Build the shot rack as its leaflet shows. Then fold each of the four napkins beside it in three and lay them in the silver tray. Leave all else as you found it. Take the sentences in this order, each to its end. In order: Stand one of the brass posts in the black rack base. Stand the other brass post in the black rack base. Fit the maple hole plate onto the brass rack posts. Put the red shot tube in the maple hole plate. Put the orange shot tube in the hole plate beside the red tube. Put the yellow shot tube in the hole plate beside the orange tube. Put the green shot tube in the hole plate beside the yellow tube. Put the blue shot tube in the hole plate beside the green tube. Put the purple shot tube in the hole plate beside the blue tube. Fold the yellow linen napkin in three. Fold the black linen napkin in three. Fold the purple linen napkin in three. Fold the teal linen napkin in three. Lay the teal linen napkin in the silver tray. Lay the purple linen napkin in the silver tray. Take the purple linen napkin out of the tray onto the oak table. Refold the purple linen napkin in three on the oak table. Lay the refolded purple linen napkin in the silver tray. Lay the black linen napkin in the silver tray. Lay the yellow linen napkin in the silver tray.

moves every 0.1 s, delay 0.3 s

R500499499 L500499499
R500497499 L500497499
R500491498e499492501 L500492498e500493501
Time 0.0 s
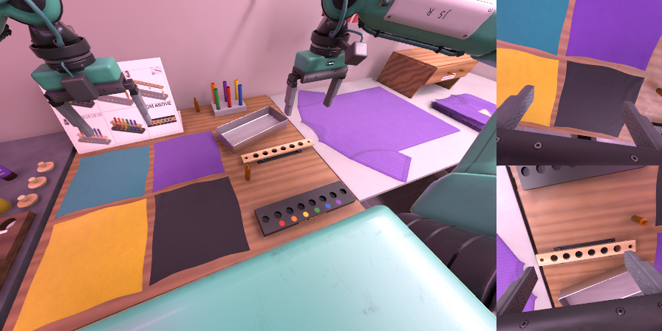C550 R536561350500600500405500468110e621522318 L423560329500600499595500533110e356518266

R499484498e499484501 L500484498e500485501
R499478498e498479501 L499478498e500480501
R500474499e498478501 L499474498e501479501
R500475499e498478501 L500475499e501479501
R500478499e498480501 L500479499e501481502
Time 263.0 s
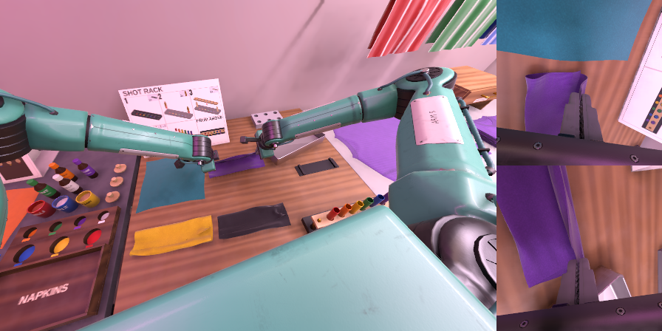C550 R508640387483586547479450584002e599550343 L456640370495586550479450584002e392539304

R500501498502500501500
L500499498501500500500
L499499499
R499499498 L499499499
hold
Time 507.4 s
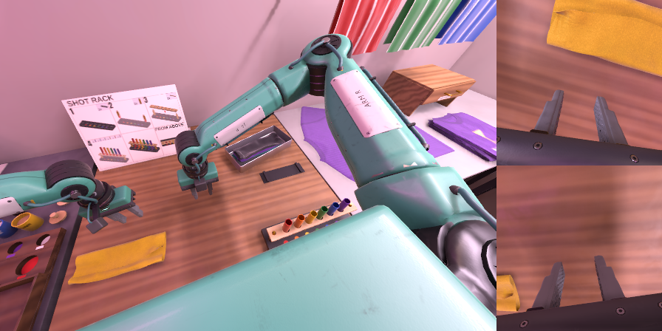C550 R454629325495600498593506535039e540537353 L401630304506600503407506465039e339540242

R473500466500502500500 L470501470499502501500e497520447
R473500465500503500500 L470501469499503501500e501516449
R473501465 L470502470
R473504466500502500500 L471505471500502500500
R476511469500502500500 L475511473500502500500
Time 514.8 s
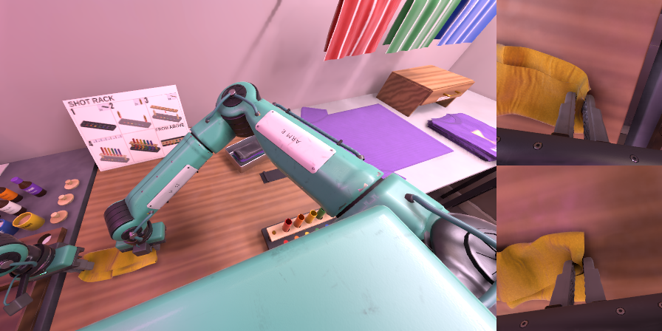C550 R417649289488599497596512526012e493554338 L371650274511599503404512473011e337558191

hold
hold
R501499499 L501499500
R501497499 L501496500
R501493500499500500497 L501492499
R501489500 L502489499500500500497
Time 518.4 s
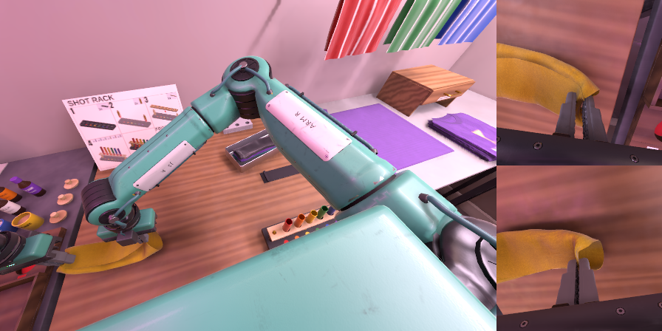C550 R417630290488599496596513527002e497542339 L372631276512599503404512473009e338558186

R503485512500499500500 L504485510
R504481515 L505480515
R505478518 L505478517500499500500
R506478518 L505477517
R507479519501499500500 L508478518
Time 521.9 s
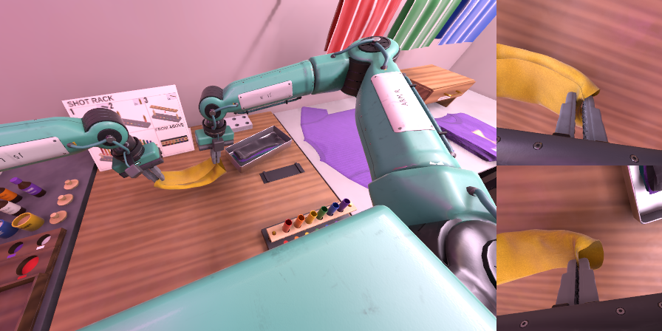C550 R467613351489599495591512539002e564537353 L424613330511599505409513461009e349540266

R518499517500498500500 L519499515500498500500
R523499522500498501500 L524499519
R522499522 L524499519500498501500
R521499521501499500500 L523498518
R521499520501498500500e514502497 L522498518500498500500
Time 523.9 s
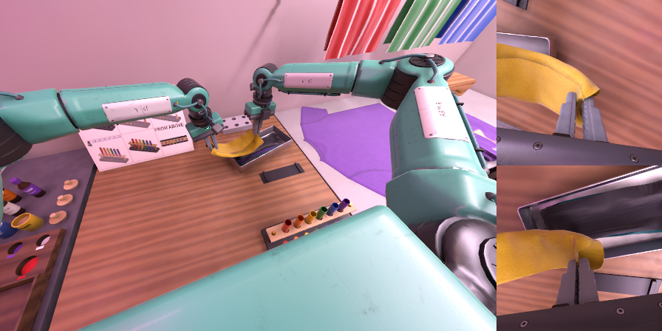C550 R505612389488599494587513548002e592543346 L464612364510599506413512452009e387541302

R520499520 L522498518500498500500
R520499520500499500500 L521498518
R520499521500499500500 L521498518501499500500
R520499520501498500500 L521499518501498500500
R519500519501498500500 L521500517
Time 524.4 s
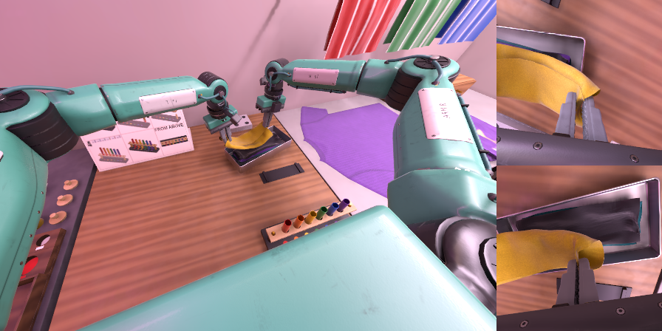C550 R518612402489599493585513551002e594544345 L478612375510599506415512449009e402543309

R518503518 L519504515501499500500
R515507516500499500500 L516507513501499500500
R508509509 L509510508
R502509501 L502510502
R499505498501500499500 L499505498
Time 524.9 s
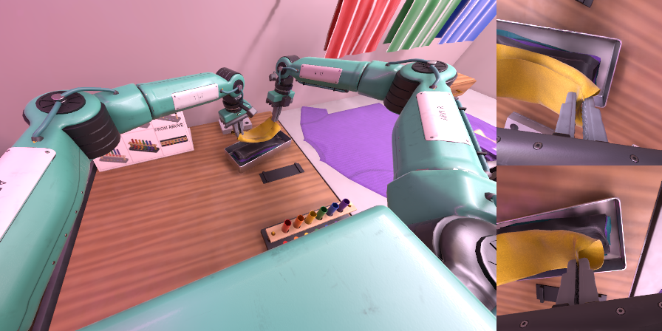C550 R529614412489599493584513553002e595546345 L489613385510599506416512447009e418546313

hold
hold
L499499499
hold
hold
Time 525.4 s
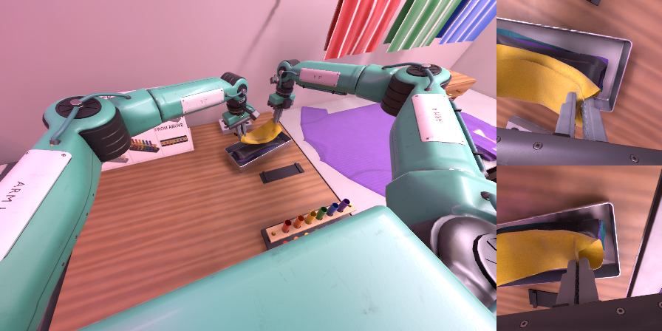C550 R530617414490599493583512554002e594548345 L491617386510599507416512446009e422549314

R498498498 L499499498
R498498497 L498499497
hold
hold
hold
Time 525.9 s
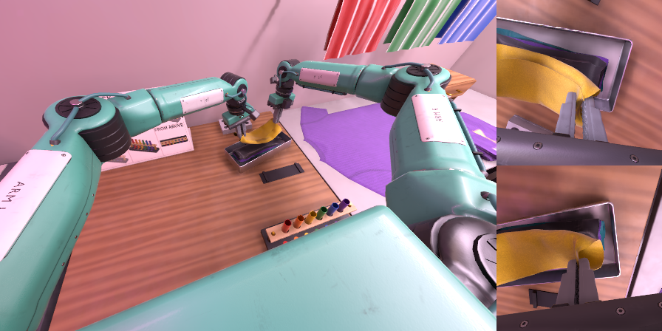C550 R530617414490599493583512554002e594548345 L491617386510599507416512446009e422549314

hold
R499500499 L499501498
R499502499 L498503498
R500505499 L498506498500499500500
R501508500500499500500 L498508498
R501509500 L498509498
R500509500 L498510498
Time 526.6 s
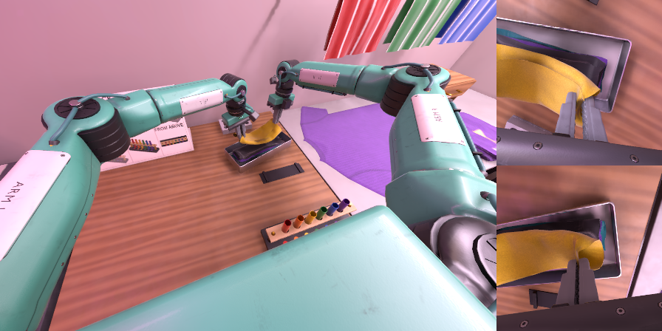C550 R530618414490599493583512554002e594548345 L490618386510599507416512446009e421550314

R500509500 L498511497500499500500
R500509500500499500500 L498510497
R500509500 L498509498
R501508500 L498508498
R501506500 L498507498
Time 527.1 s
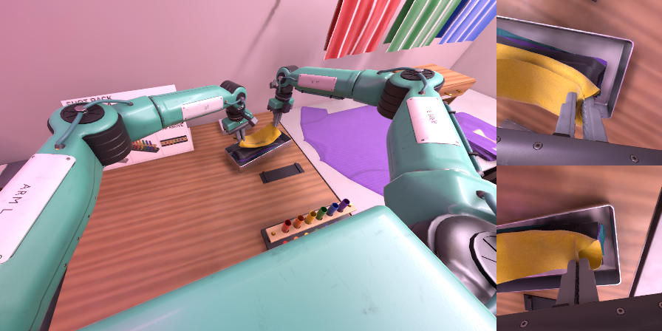C550 R530623414490599493583513554002e593551346 L490624386510599507417512445009e421552314

R500503499 L499504498500499500500
L499501498
hold
hold
R500499499
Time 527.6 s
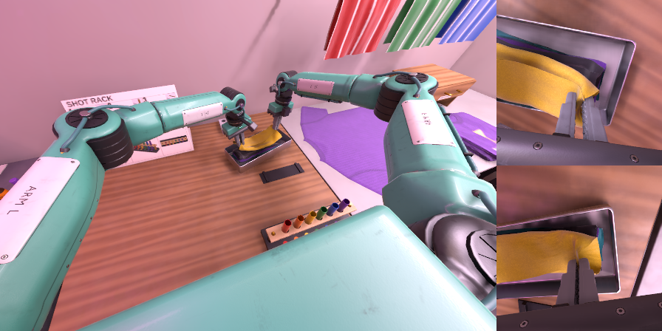C550 R531628415490599493582513555002e592553346 L489628385510599507418512444009e421555314

hold
R500500498 L499500499
R500501498 L499502498
R501503498 L499504498
R501505498 L498505498
R502506498 L498505498
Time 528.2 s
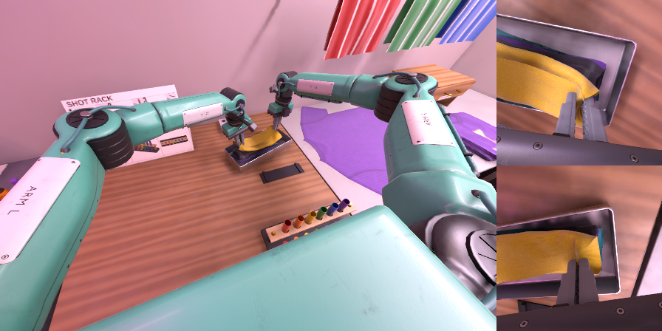C550 R531628415490599493582513555002e593553346 L489629385510599507418512444009e421555314

R502506497 L498506498
R502505497e497500501 L499506497
R502505497 L499506497
R502505498 L498506498
R502506497 L498506498
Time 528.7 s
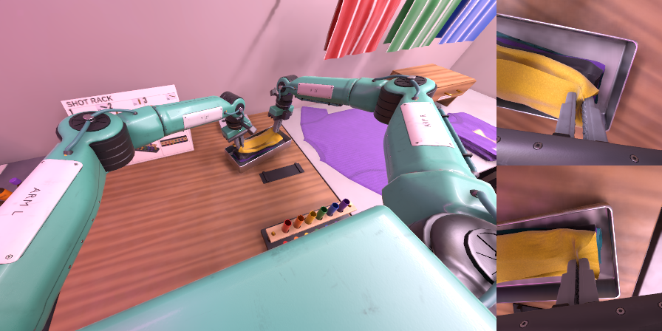C550 R532632414490599493582513555002e593555346 L488632385510599507418512444009e420557314

R502506497 L499506497
R502505498 L499505498
R502504498 L498504498
R501502498501500500500 L498502498
hold
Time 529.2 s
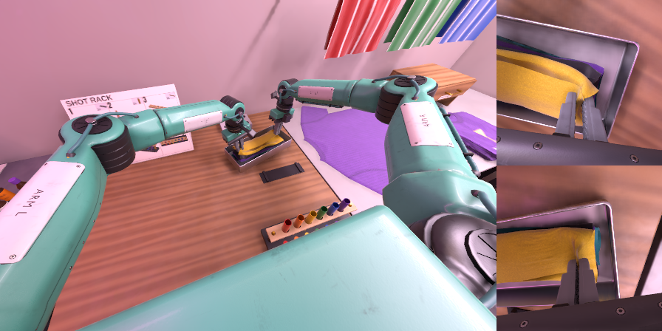C550 R533635414490599493582513555002e594554346 L488635384510599507418512444009e420558314

R501499499
L499499498
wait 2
R501497499
L499497499
R501495499 L499495498
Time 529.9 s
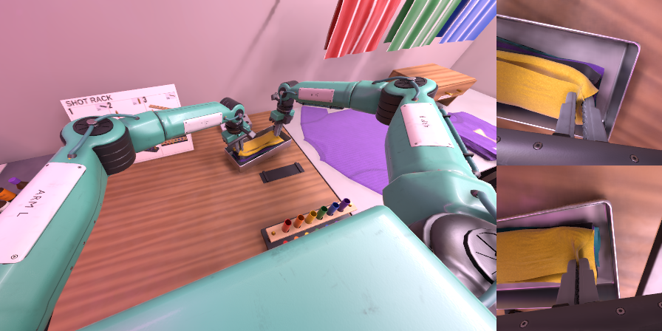C550 R533636413489599493582513556002e594555346 L488636384510599507418512444009e420559314

R501494499 L499493498
R500493499 L498493498
R500493499 L498493498
R501493500 L499493498
R501493500 L499493498
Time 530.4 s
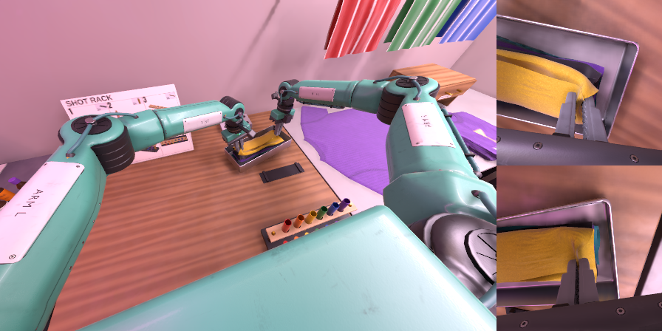C550 R534635413489599493582513555002e595555345 L488635384510599507418512444009e420559314

R501493499 L499493498
R500493498 L499493498
R500493499 L499493498
R501493499 L498493498
R500493499 L498493498
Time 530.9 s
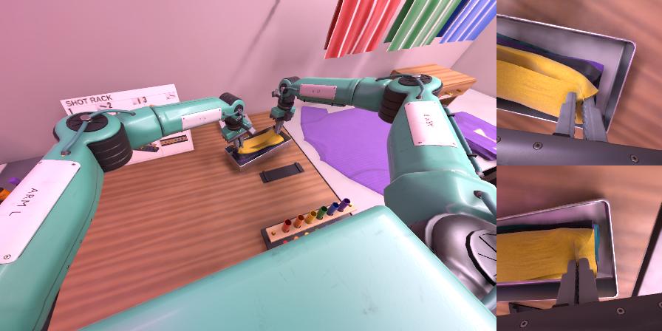C550 R534632413489599493582513555002e595554345 L488632385510599507418512444009e419557314

R500493499 L499493498
R500494499 L499494498
hold
R500497499
hold
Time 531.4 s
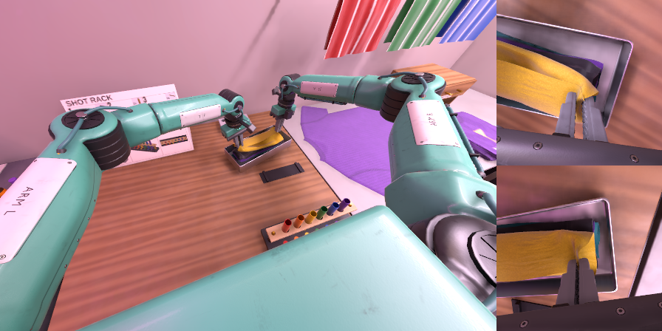C550 R534629413489599493582513555002e595553345 L488629384510599507418512444009e419555313

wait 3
R500499499
R500500499 L498501498
R500502499 L498503498
R500504500 L499505499
R500504500 L499505499
R500504499 L499506498
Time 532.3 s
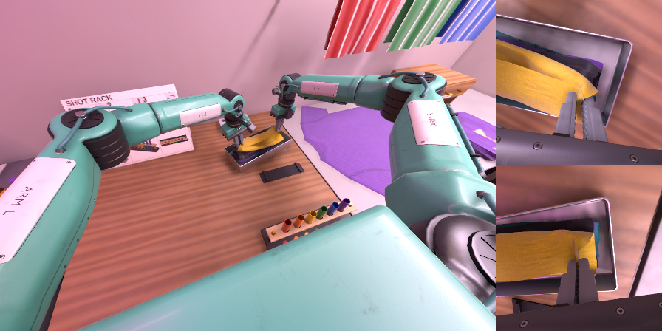C550 R534629413489599493582513555002e596552345 L488629384510599507418512444009e419555313

R500505499 L499506498
R500505499 L499506498
R500505499 L499506498
R500505499 L499506498
R500505499 L499506498
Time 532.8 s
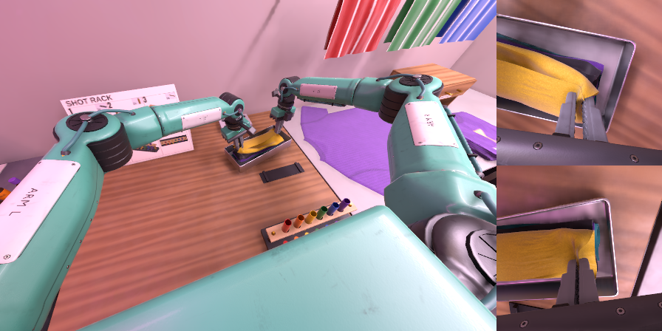C550 R534632413489599493582513555002e595554345 L488632385510599507418512444009e419557314

R500504499 L499505498
R501504499 L499505498
R501504499 L499505499
R500503499 L499504499
R500502499 L498502498
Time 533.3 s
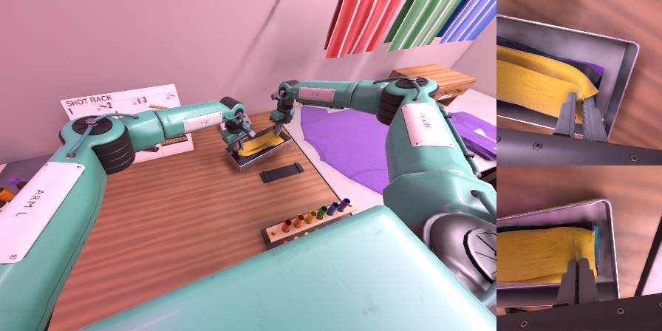C550 R534636413489599493582513555002e595555345 L488636384510599507418512444009e420559314

L498501498
hold
hold
hold
R501499500500500500522 L499499498500500500519
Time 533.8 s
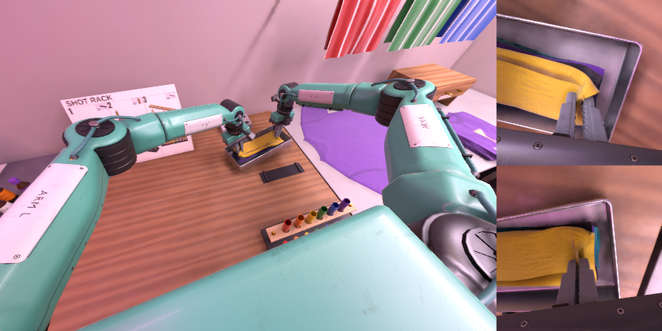C550 R534638413489599493582513555002e594556345 L488638384510599507418512444009e420560314

L499500498
R500500499 L499500498
R500500499 L498500497
R502499501 L496500496
R504498502 L495499496
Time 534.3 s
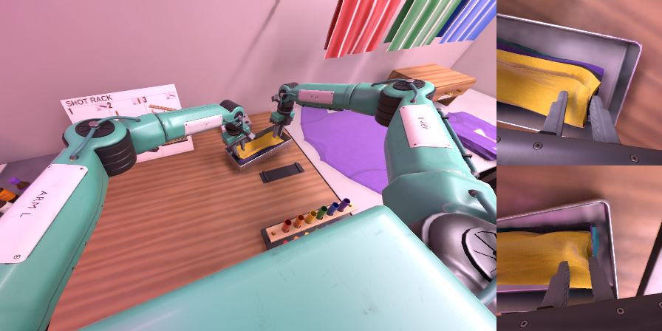C550 R534638413489599493582513555024e594557345 L488639384510599507418512444028e420561313

R504498501 L496498496
R503496501 L496496496
R502492501 L497493497
R501489500 L498489497
R500485499 L499485498
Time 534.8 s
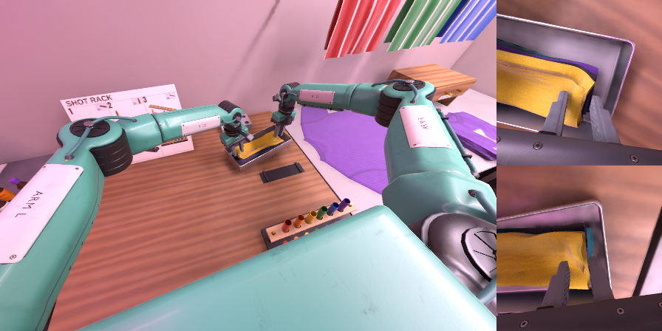C550 R536638415489599493582513555024e595557345 L486639383510599507418512444028e418560313

R499482498 L500482499
R498482497 L501481500
R497482496 L502482500
R496483496 L503484500
R497486497 L503487500
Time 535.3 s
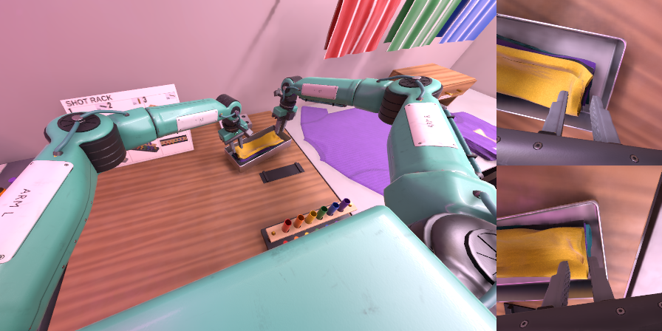C550 R536631415489599493582513555024e596555345 L486632383510599507418512444028e416557313

R498492498 L501492500
hold
hold
hold
R500494498500500499540 L499493497500500500540
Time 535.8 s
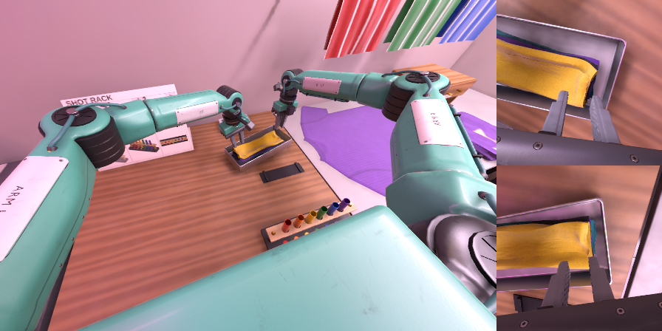C550 R535625414489599493582513555024e596552344 L487626384510599507418512444028e417553313

R500488497500500499540e498493501 L498486495500500500540e500490499
R500481495500500500540 L496477492500500500540e495484498
R501477493500500500540 L494472489500501500540e489485496
R503476491500500500540 L489473484500501500527e482485494
R505475489500501500525 L485476479500502500500
R506477486500502500500 L480481476500502500500
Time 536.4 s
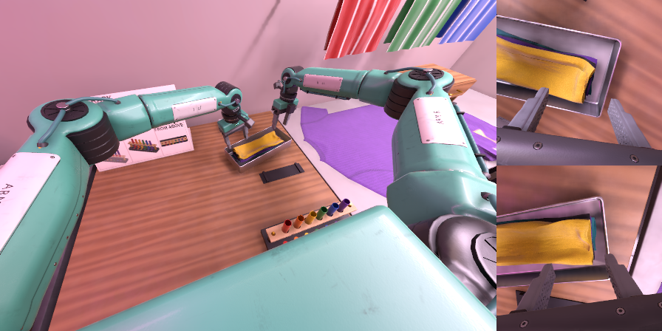C550 R535622413490599493582513555064e597549344 L486621382510599507418512444083e415549312

R507478484500502500500 L479484474500502500500
R509481482500502500500 L478487473500503500500
R510482481500503500500 L478488473499503500500
R511483480500503500500 L478488473499503500500
R510483480500503500500 L478488473500503500500
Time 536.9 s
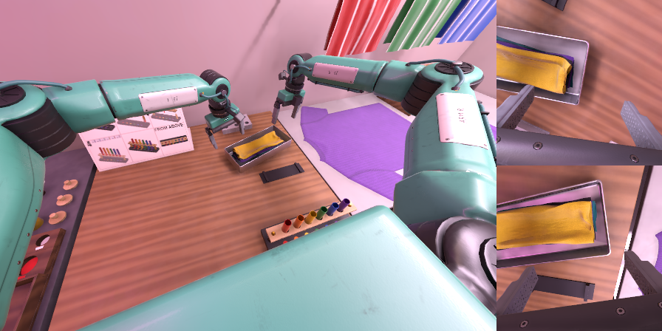C550 R538610407489599493584513554110e604545340 L477609372510599507416512447110e401540308

R510484479500503500500 L477488473500503500500
R510483479500503500500 L477488473499503500500
R511483480499503499500 L478488473499503500500
R510484480499503499500e512496489 L478488474500503500500
R510484480500503500500e512494488 L478488473500503500500
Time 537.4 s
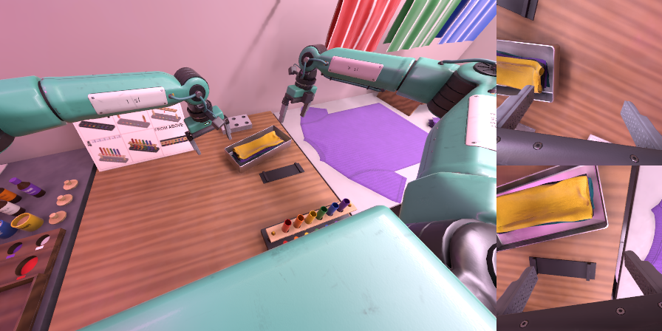C550 R543602398489599494586513549110e614543332 L467604360510599507413512451110e384535299

R510484480500503500500e513497487 L478488473499503500500
R510484480500503500500 L479488474499503500500
R509485482499502500500 L480489477
R507488486499502500500 L484492481500502500500
R504492490 L489495487
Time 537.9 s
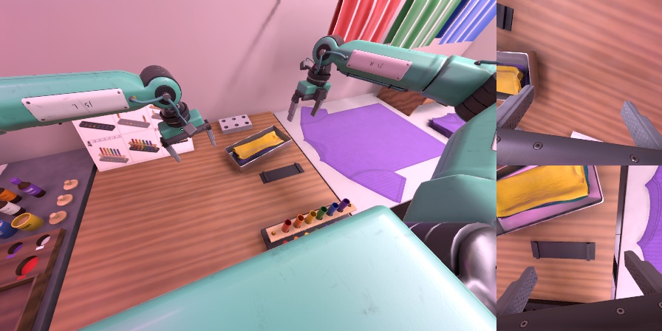C550 R549593387489599495589512544110e622541324 L453597345511599506411512457110e370531289

R502496495 L495497493
hold
hold
hold
R499498498
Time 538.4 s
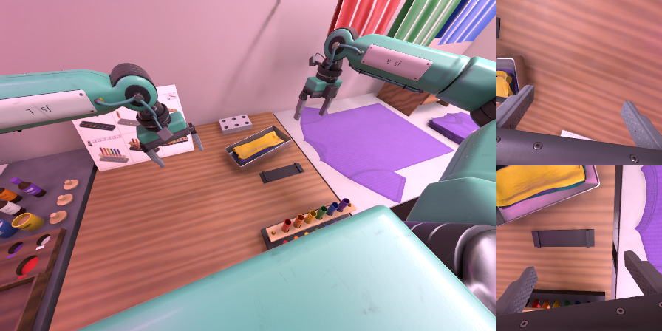C550 R553588381488599495590513541110e627542320 L446594337511599505409512460110e363530281

hold
hold
hold
L499499499
hold
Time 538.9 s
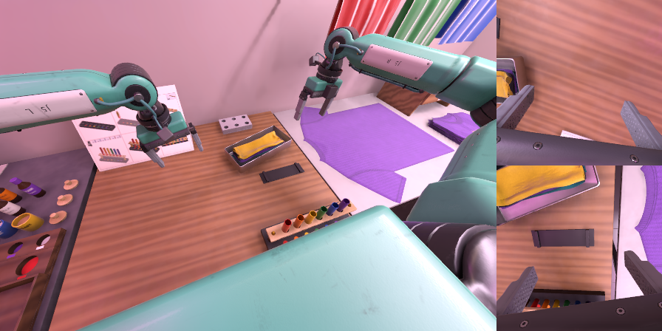C550 R553588381488599495590513541110e627542320 L446594337511599505409512459110e363530281

hold
hold
hold
hold
hold
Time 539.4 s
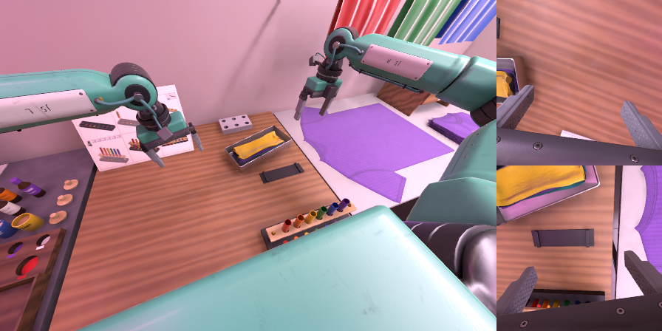C550 R553588381488599495590513541110e627542320 L446594337511599505409512459110e363530281

hold
hold
hold
hold
hold
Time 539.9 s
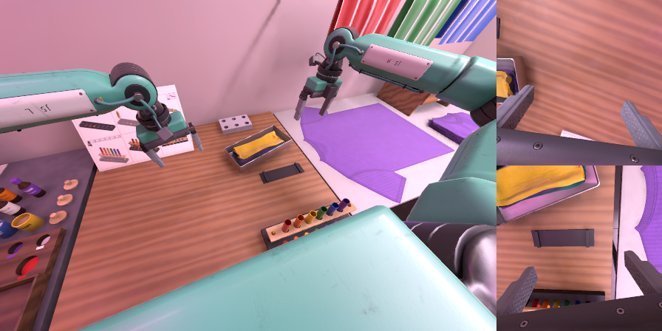C550 R553588381488599495590513541110e627542320 L446594337511599505409512459110e363530281

done
